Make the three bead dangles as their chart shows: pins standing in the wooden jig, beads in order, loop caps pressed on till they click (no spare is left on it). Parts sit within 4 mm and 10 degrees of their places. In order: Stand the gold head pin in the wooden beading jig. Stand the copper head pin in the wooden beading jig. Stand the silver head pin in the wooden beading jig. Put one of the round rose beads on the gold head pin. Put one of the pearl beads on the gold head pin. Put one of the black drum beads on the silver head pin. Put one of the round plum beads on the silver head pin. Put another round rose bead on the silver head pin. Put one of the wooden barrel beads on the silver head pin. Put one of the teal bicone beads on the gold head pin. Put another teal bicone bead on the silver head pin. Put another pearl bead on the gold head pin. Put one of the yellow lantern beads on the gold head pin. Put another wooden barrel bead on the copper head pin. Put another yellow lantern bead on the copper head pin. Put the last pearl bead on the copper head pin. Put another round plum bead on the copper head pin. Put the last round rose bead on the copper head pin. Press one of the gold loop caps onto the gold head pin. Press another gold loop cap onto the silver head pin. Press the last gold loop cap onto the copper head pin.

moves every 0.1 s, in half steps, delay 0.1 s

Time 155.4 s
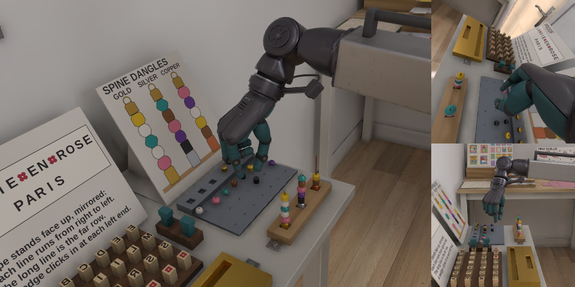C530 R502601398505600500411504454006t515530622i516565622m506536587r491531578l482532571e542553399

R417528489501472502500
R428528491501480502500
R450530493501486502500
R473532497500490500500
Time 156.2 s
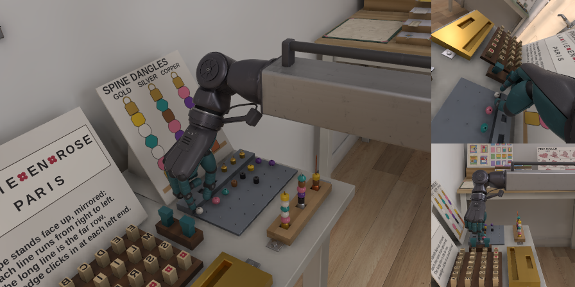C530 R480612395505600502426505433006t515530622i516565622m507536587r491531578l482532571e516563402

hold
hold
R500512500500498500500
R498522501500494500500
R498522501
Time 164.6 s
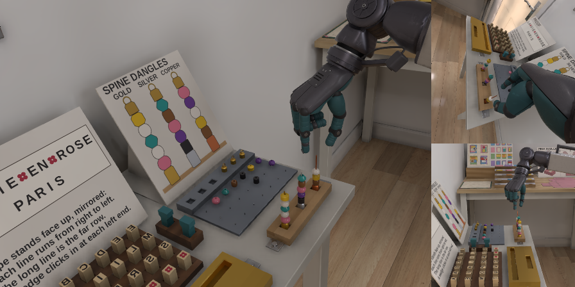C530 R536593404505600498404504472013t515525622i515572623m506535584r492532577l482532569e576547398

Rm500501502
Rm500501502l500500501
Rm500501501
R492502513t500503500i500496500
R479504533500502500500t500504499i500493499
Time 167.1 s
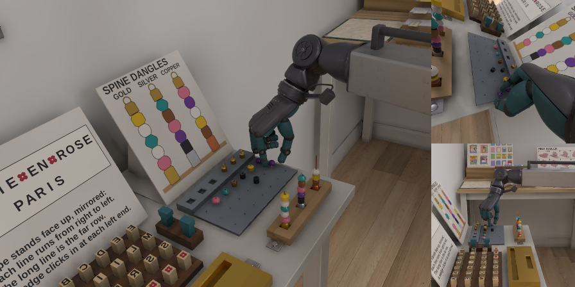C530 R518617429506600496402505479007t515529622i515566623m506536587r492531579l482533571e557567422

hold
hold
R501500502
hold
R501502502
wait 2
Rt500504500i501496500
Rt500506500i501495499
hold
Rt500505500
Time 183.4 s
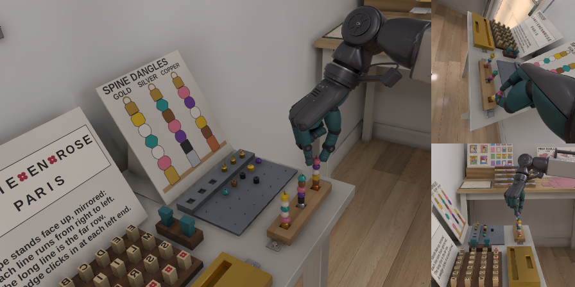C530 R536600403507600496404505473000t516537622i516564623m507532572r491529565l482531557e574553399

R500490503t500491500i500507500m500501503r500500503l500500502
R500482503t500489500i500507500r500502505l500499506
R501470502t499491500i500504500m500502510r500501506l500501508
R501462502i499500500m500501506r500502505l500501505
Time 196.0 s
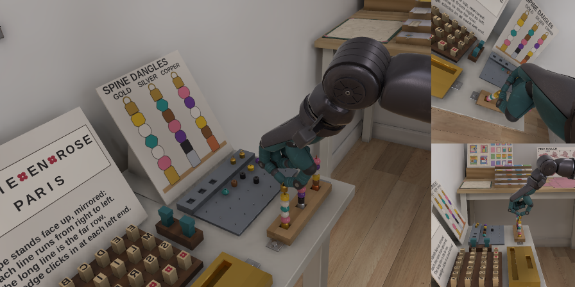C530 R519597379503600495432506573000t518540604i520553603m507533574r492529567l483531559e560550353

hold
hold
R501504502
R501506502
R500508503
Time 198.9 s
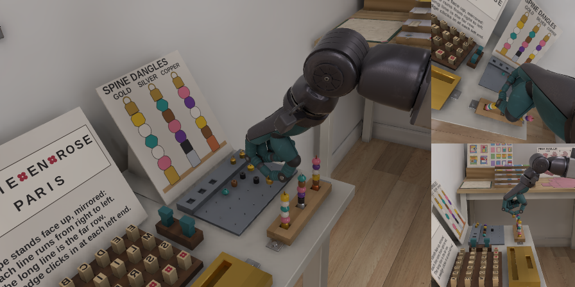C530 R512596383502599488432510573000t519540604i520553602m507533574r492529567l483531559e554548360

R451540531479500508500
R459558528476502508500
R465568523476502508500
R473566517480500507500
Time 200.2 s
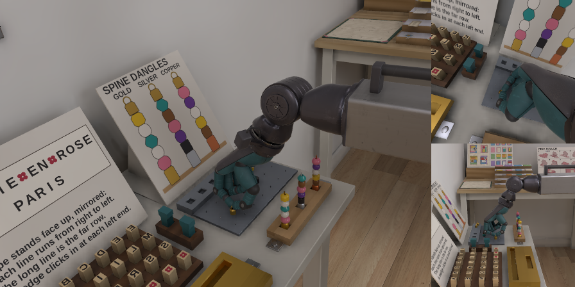C530 R496617391494592462431523569000t518540603i520553603m507533574r492529567l483531559e543567380

R501508502
R501508502
hold
hold
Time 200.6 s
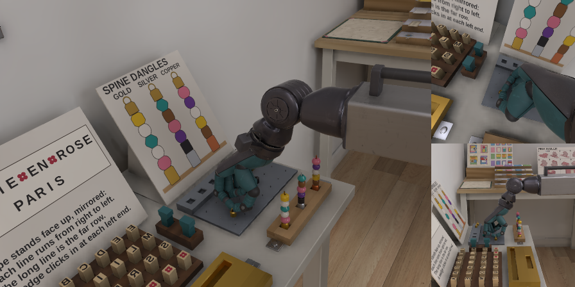C530 R497619391494592462431523569000t518540603i520553603m507533574r492529567l483531559e543568380

hold
Rt500502499r500500499l500500501
Rt500499500i500500499r500500499l500500499
Ri500501500r500500499l501500500
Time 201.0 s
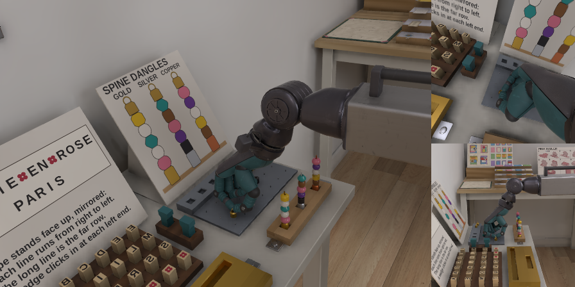C530 R497619391494592462431523569000t518540604i520553602m507533574r492529567l483530559e543568380

Rr499500500l501500500
Rt500499500i500501501r500500501
Ri500502501r500500501
Rt500495499i499506502m500500501l500500501
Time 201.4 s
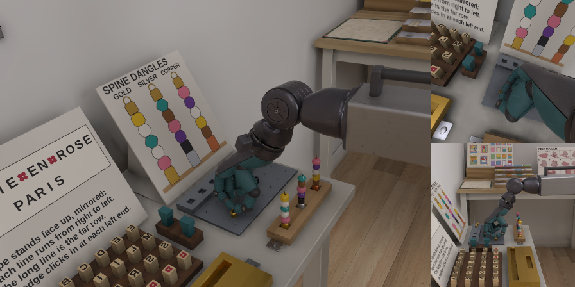C530 R497619391494592462431523569000t518538604i520554603m507533574r492529567l483530559e543568380

Rt500494501i498510502m500501506r500500503l500500504
Ri498507501m500502508r500501506l500501508
Rt499499500i499502500m500501507r500501506l500501507
Rm500501505r499502505l500501504
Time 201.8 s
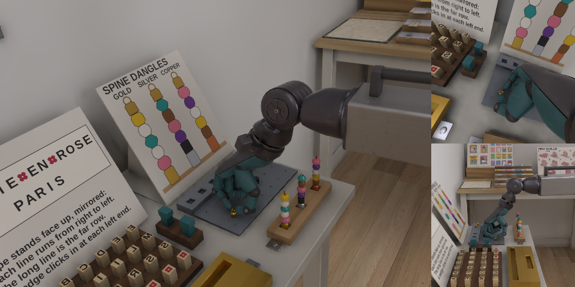C530 R497619391494592462431523569001t518533605i518563604m507535581r492530573l482531565e543568380

Rm500501504r499501503l500501502
Rr500501503l500501502
Rm500501503r500501502l500501502
Rl500501504
R501496502
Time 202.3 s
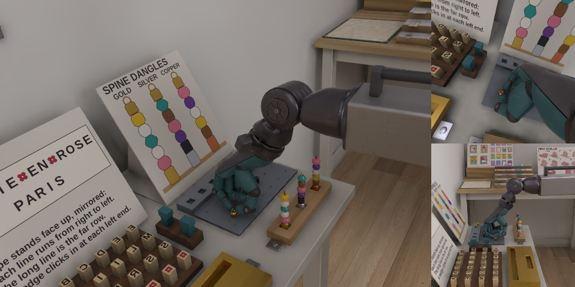C530 R497619391494592462431523569000t517534604i518562604m507536586r491531578l482532569e543568380

R500492503503498500500l500500502
R500490503507498500500
R500492500512496499500
R502496499514494499500
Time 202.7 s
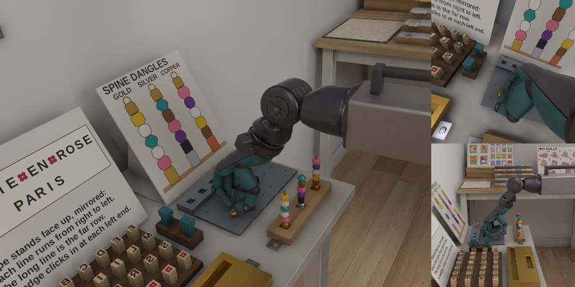C530 R496618391494594467430520568000t517534603i518562604m507536587r491532578l482532570e542567378

R500498500514494499500
R501498502514496499500
R501498502513496498500
R500498500513494498500
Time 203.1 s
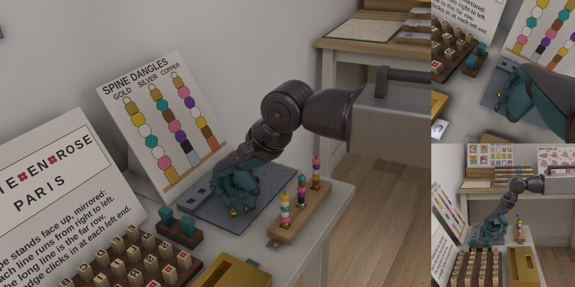C530 R497617391496597475428514568000t517534603i518562604m507536587r491532578l482532570e542567375

R500498500516494498500
R500498500516494498500
R501498502514496499500
R501498502512496499500
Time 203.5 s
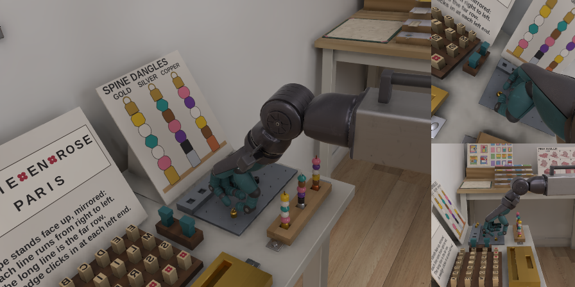C530 R496617391498599487425507566000t517534603i518562604m507536587r491532578l482532570e542566370

R501498502512496499500
R500498500510496500500
hold
R501500502502500499500
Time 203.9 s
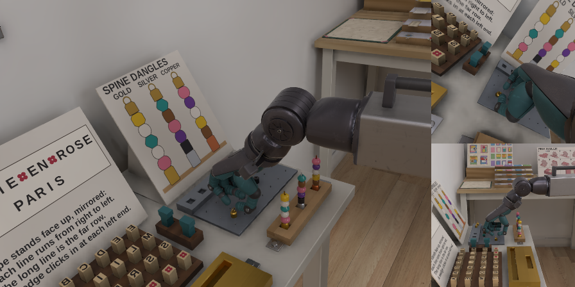C530 R496617391499600494423503564000t517534603i518562604m507536587r491532578l482532570e543567368

hold
hold
R501504502
R500510500
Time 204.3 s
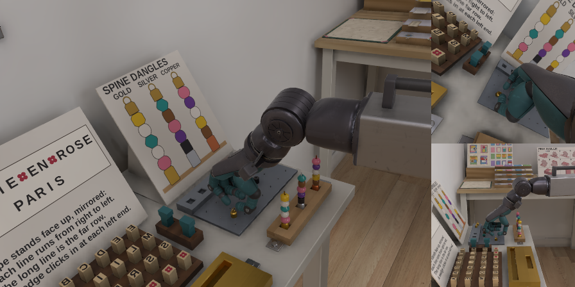C530 R496617391500600494424504564000t517534603i518562604m507536587r491532578l482532570e542567368

R500512500
R501510502
hold
R500502503
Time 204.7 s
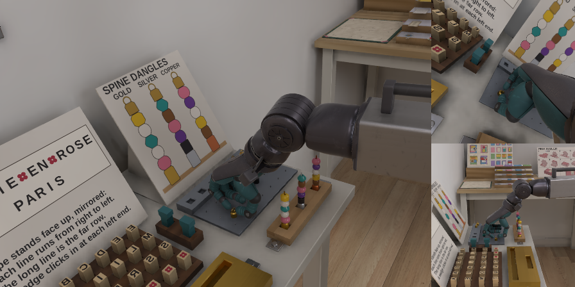C530 R496619391500600494424504564000t517534603i518562604m507536587r491532578l482532570e542569368

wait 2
Rt500501500i500499500
Rt500504500i500496499
hold
Rt500504500i500496499
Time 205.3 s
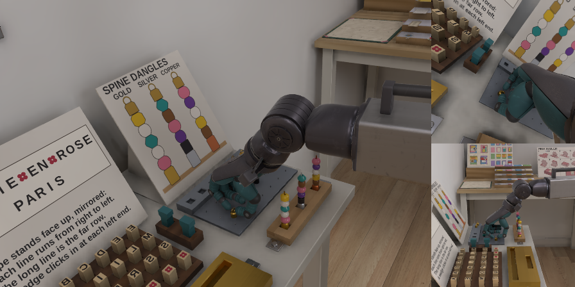C530 R496619391500600494424504564000t517536604i519560604m507536587r491532578l482532570e542569368

Ri500496499
Rt500502500i500496499
Rt500496500i500496499
Rt500499499i500499499
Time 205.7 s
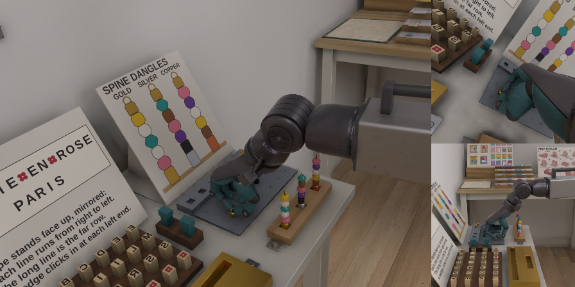C530 R496619391500600494424504564000t517539604i519556603m507536587r491532578l482532570e542569368

Rt501503498i501498499m500500497r500499497l501500498
Rt501506498i501497498m500498496r500499496l501499497
Rm500498496r500499496l501499496
Ri500497498m500498496r500499496l501499496
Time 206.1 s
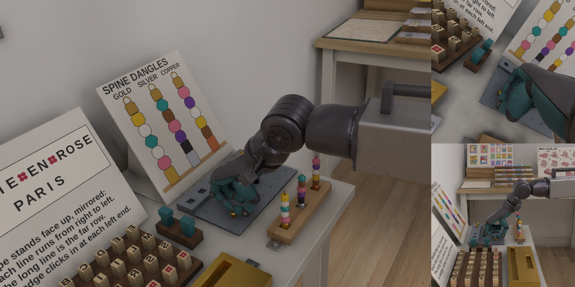C530 R496619391500600494424504564000t518540602i520553602m507535584r491531576l482531568e542569368

Rt500504499i500496498m500499496r500499496l501500497
R501498502t500504498m500499496r500499496l501500497
R501494502t501505498i501495498m500499496r500499496l501500496
R501488502m500499496r500499496l501500496
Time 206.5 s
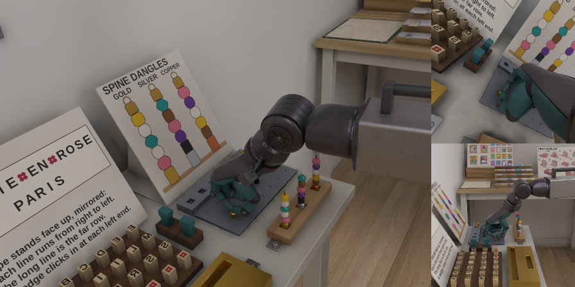C530 R496619391500600494424504564000t517541603i520553602m507533579r492530572l483531563e542568368

R501476502t501504498i501496498m500499496r500499496l501500496
R506462501m500499496r500499496
R521450494499502498500i500497498m500500496r500500496l500500498
R539444489499506498500t500503499
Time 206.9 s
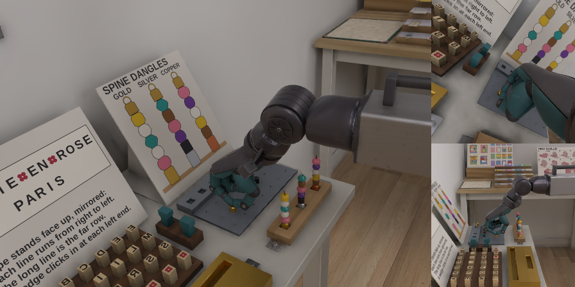C530 R497613391500600494424504565000t518541603i520553602m507532574r492529567l483531559e544562367

R554436482499510496500l501500500
R562434476499510496500r500501498l501500501
R568444474498510494500l501500502
R571460475498510494500
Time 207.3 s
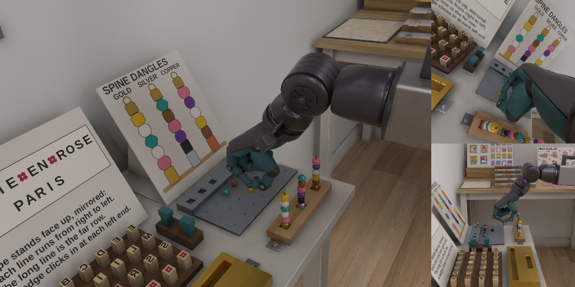C530 R507602387501600494428505569000t517540603i520553602m507532572r492529566l483531558e551554363

R562478479499508496500t501503498m500500501
R548492484499504496500r499500499
R527500493499502498500i501498498
hold
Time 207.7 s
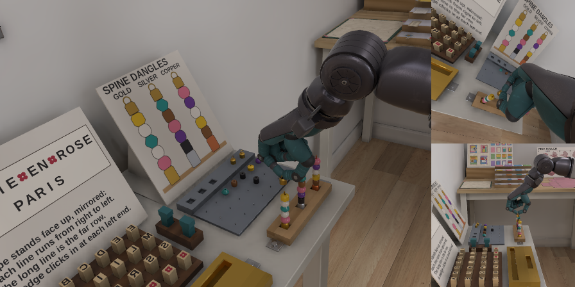C530 R520596382503600493432507573000t518540603i520553602m507532573r492529566l483531558e562549357

hold
R500500503499500498500
hold
hold
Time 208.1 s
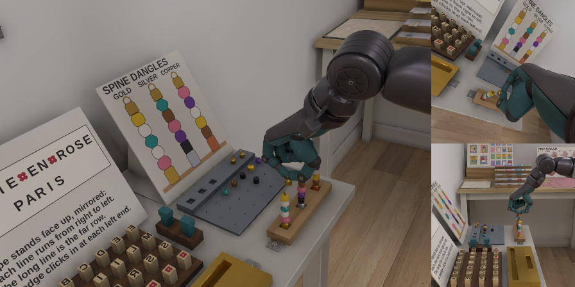C530 R521596382503600493432508573000t518541603i520553602m507532573r492529566l483531558e562549357

R498502497
R493504490503500500500
R492504486504500499500
R493504488
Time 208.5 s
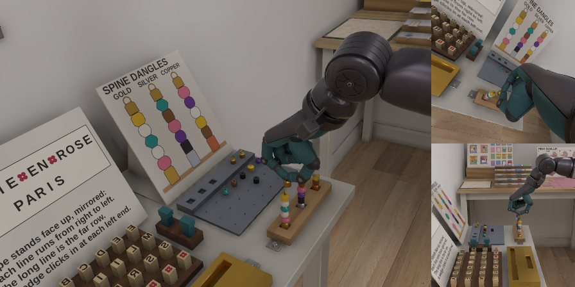C530 R520597380503600494432507573000t518541603i520553602m507532573r492529566l483531558e561550354

R495506496
R498508504
R500508507
R500506507
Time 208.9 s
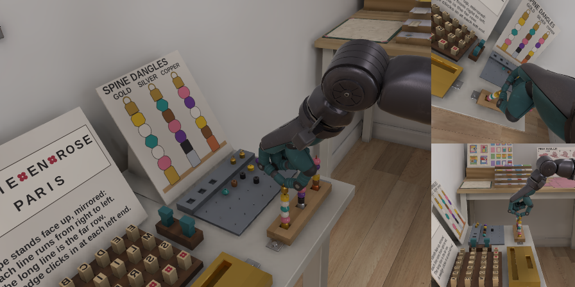C530 R519598379504600495432507573000t518541603i520553602m507532573r492529566l483531558e560551354

R501506504
hold
R501506502
hold
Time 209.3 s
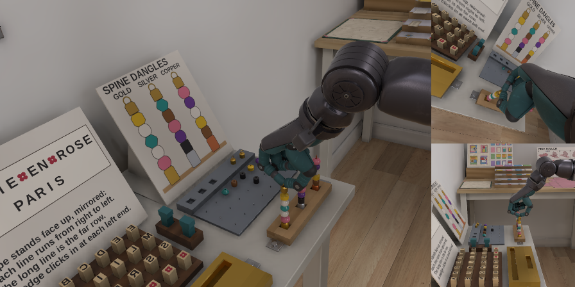C530 R519598380504600495432507573000t518541602i521553601m507532573r492529566l483531558e560551354

hold
R500500503
R500496503
R504492505
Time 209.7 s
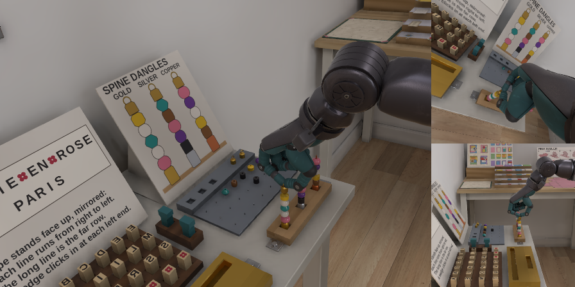C530 R519598380504600495432507573000t518541602i521553601m507532573r492529566l483531558e560551354

R506488508498500501500
R510490513
R511494514496500501500
hold
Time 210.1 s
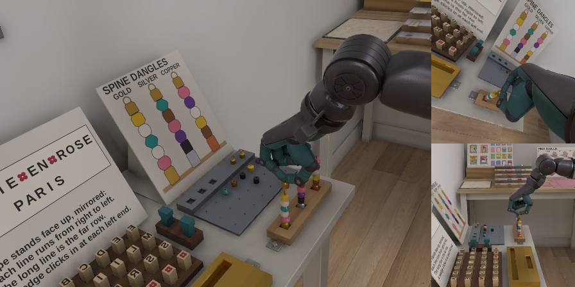C530 R520597381503600494432507573000t518541603i521553602m507532573r492529566l483531558e562549356

R505498506
hold
R501500502
hold
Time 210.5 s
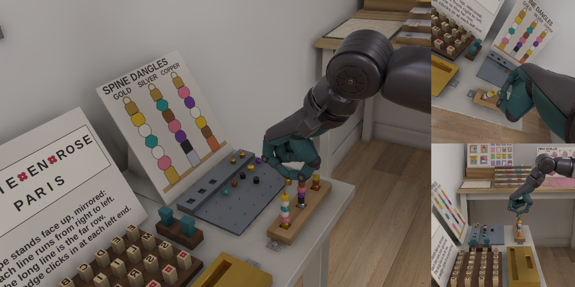C530 R521596382503600492432508573000t518541603i521553602m507532573r492529566l483531558e562549357

R498502497502500499500
R496502491
R493504488
R494504489
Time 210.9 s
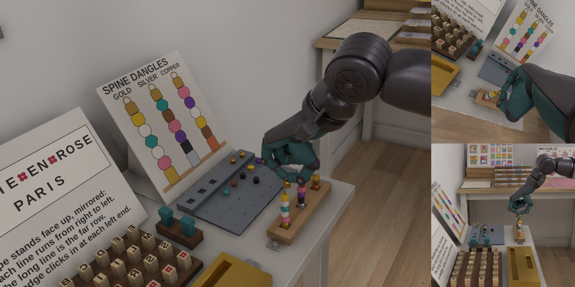C530 R520597380504600493432508573000t518541603i521553602m507532573r492529566l483531558e561549355

R495506496
R498506504
R500508507
R500508507501500502500
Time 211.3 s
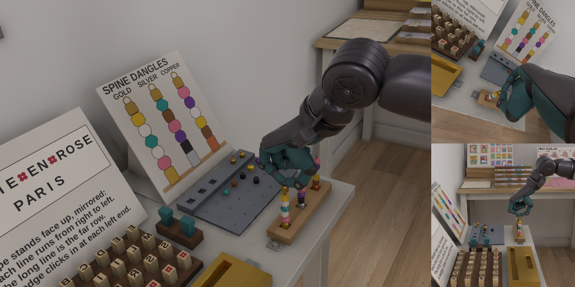C530 R519598380504600493432508573000t518541603i521553602m507532573r492529566l483531558e560550354

R501506504
R501506502t501503499i499498500m500501501r500500499l501500502
hold
hold
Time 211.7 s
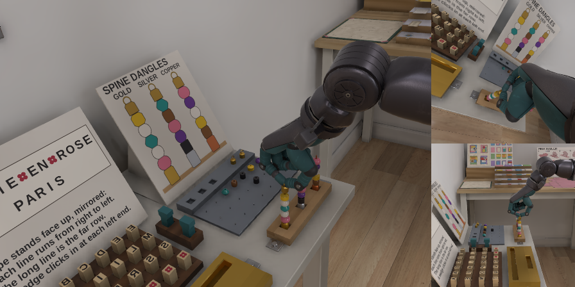C530 R519598380503600494432507573000t517540602i520553601m507533574r492529567l483531559e561551355

R500506503
hold
hold
R501498502
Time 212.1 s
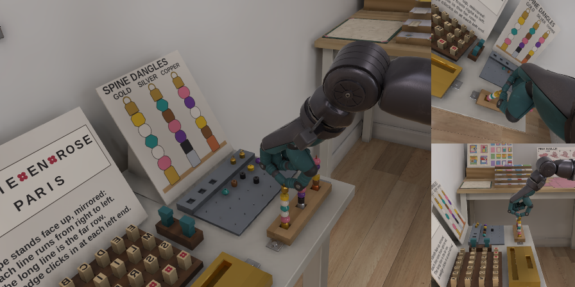C530 R519598380503600494432506573000t517540602i520553601m507533574r492529567l483531559e561551355

R502492503
R508488511499500498500
R513488518497500500500
hold
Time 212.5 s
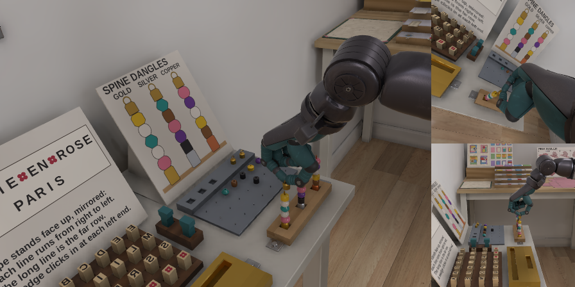C530 R520596381504600493432507573000t518540603i520553603m507533574r492529567l483531559e562549356

R505498506
hold
hold
R496502498
R493504490500500503500
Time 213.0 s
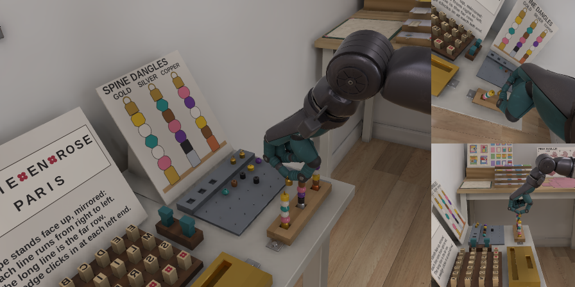C530 R520596382503600493432508573000t518540603i520553603m507533574r492529567l483531559e562549356

R490504487
R492504489500500503500
R495506496
R498508504
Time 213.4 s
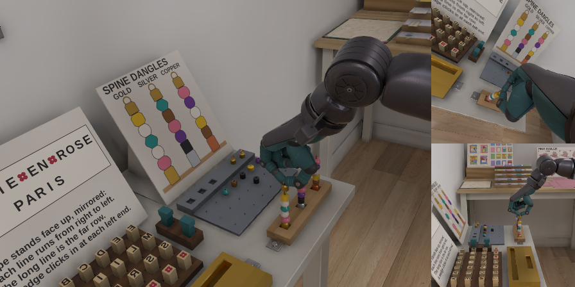C530 R519597379502600493432507573000t518540603i520553603m507533574r492529567l483531559e561550354

R500508507
R500508507
R501506504
R501504502
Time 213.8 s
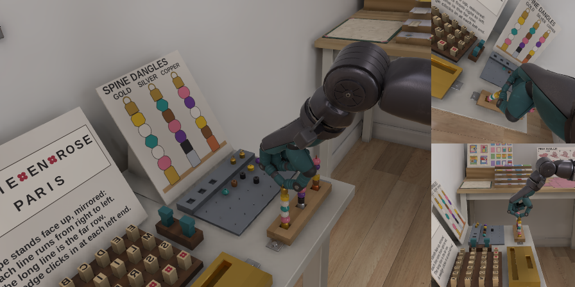C530 R518599380502600493432506573000t518540603i520553603m507533574r492529567l483531559e561551355

hold
hold
hold
R501504502
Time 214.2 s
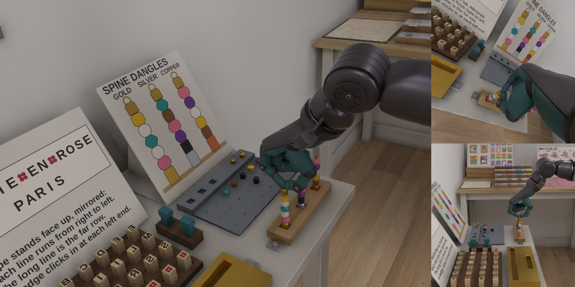C530 R519599380502600493432506573000t518540603i520553603m507533574r492529567l483531559e561552355

R501506502
R500510503
R500512503
R501514502
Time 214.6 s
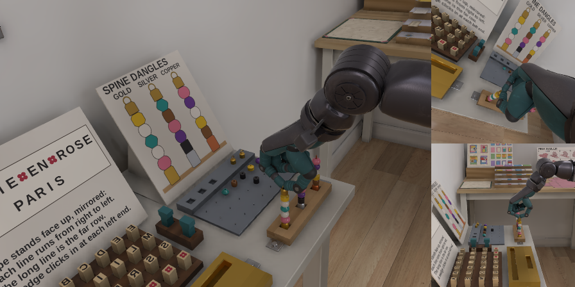C530 R518600380501600493432506573000t518540602i520553602m507533574r492529567l483531559e561552355

R501516502
hold
hold
R501508502
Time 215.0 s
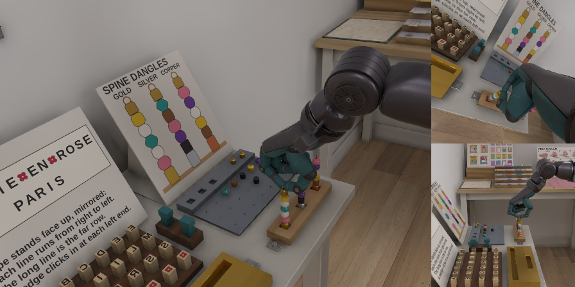C530 R518600380501600493432506573000t518540601i520553601m507533574r492529567l483531559e561553355

R501504502
R501500502
R501496502
hold
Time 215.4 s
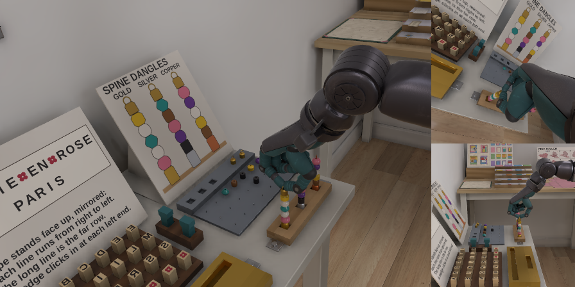C530 R518600380502600493432506573000t518540603i520553602m507533574r492529567l483531559e561552355

hold
hold
Rt500502499i500499499r500500499l500500501
Rt500500499i500500499r500500501l500500501
Rt500499500i500501500r499500500l501500500
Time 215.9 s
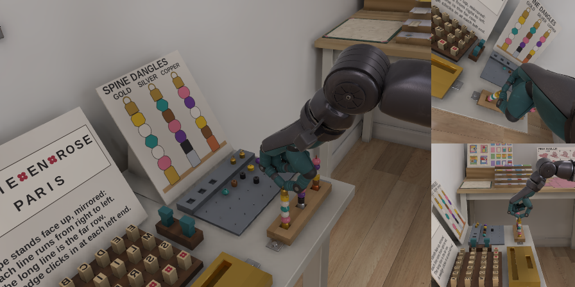C530 R518599380502600493432506573000t518540603i520553603m507533574r492529567l483531559e561552355

Rt500499500r500500499l501500500
Rt500499500i500501501r500500499
Rt500498500
Rt500495500i499505502m500500501r500500501l500500501
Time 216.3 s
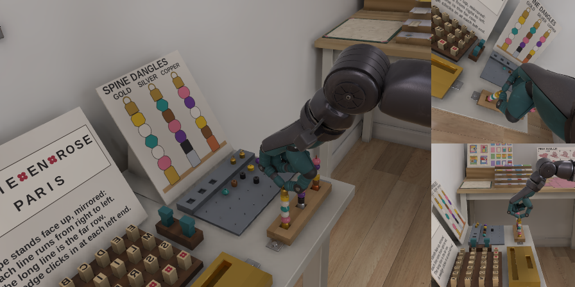C530 R518599380502600493432506573000t518538603i520555603m507533574r492529567l483530559e561552355

Rt500494501i499507501m500501503r500500503l500500502
Rm500500507l500501508
Rt500499501m500501507r499500503l500501506
Rt500501500r499501503
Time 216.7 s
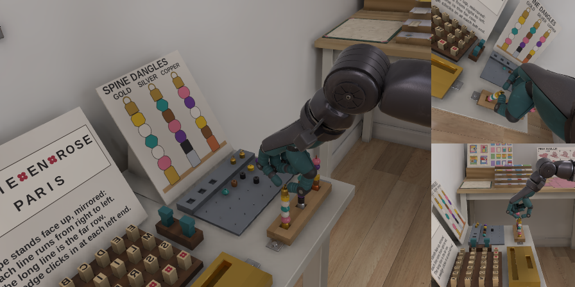C530 R518599380502600493432506573000t517533604i519561604m507534580r492529571l483531564e561552355

Rm499501503r499501503l500501502
Rm499501503r500501503l500501502
Rr500501503l500501502
Rm500501503r500501503l500501502
R500486503m500501503r500501503l500501505
R500464503
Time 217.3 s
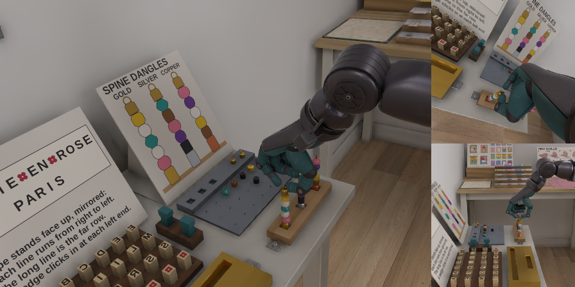C530 R518599380502600493432507573000t517534604i519562604m506535585r491531577l482532567e561551355

R498456511l500500502
R492466526m500501501l500500501
R483486550500498500500
R472504573501496502500
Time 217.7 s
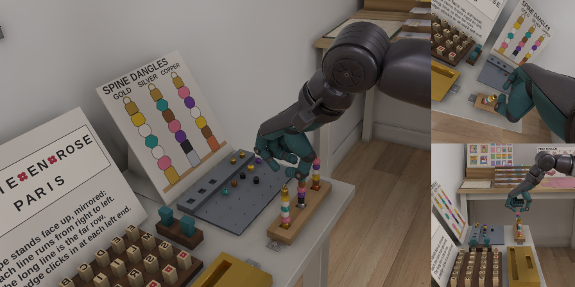C530 R517592383502600493432506573000t517534604i519562604m506536587r491532579l482532570e559546360

R467520587500494503500
R467530589500494503500
R466538592501494502500
R466540592502494503500
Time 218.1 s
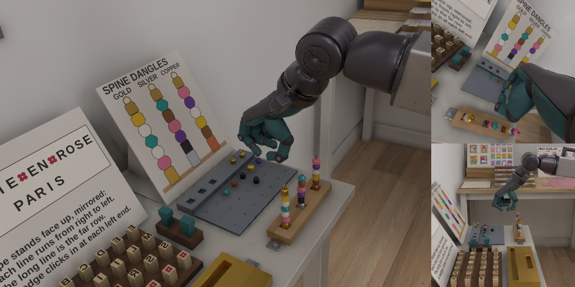C530 R511595398501600492429506570000t517534604i519562604m506536587r491532579l482532570e554548372

R466538592502494503500
R466538592502494503500
R467538589501494502500
R469536583501494502500
